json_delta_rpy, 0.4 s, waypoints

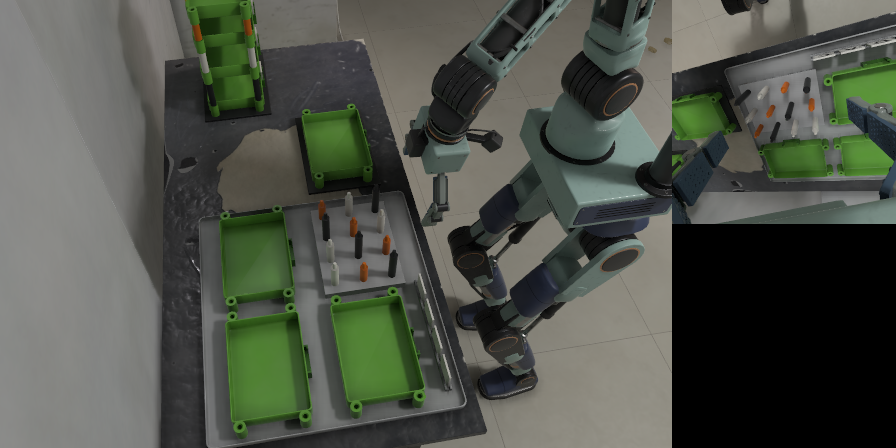R 399 115 293, 9 -20 -98, -1 98 -20, 138. Base. Camera 653 800 1128, -9 -60 -80, -99 16 -1

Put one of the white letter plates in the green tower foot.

{"arm": {"position": {"x": -30.0, "y": -17.5, "z": -27.8}, "rotation": {"roll": -7.1, "pitch": -3.0, "yaw": 0.7}}}
